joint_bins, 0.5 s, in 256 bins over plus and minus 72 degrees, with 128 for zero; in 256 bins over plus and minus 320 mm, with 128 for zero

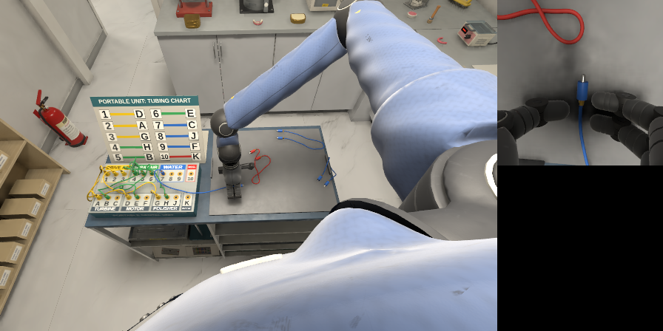R joints 79 34 -123 113 -57 -22 4, 547 -170 13, -1 -1 -100, -94 34 1, 24, tips 0 -24 159, 15 23 160, -15 23 160. Torso joints 925. Base. Head -25 58. Camera 119 -37 905, 47 -22 -85, -43 -90 0

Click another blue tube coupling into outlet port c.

127 128 128 127 129 128 127 33 128 130 128 128 126 128 128 126 128 128 128 128 128 128 128
